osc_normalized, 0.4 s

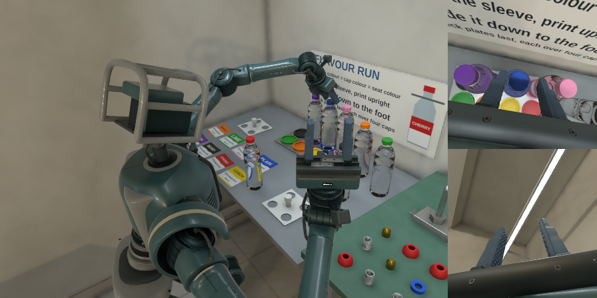R 332 -297 504, 1 1 100, 91 -42 0, 50. L 692 304 238, 55 15 -82, 25 -97 -1, 46. Base. Camera 71 -734 788, 14 84 -53, 96 -24 -13

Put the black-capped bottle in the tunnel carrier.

[0.000, 0.000, 0.000, 0.000, 0.000, 0.000, 0.09, -0.164, -0.270, 0.260, 0.001, -0.003, -0.130, -0.20, 0.000, 0.000, 0.000]
